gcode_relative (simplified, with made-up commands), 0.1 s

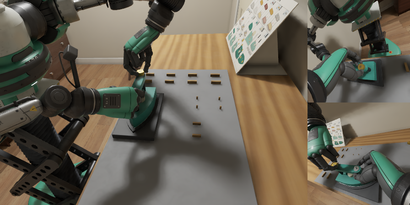R 448 -46 120, 0 82 -58, 100 0 1, 13, tips 15 27 124, 15 64 125, 7 45 63, -10 43 56, -22 42 51. L 446 59 144, 1 -1 -100, 89 46 0, 16, tips 14 -31 124, 24 -63 125, 6 -61 125, -10 -43 56, -22 -42 51. Base. Camera 615 -493 442, -19 78 -60, 98 18 -9

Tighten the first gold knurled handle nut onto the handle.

T1 G91 G1 X0.0 Y0.0 Z0.0 A0.0 B0.0 C0.0 S0.0
T2 G91 G1 X-0.3 Y-0.5 Z-0.2 A0.2 B0.0 C-12.0 S1.7
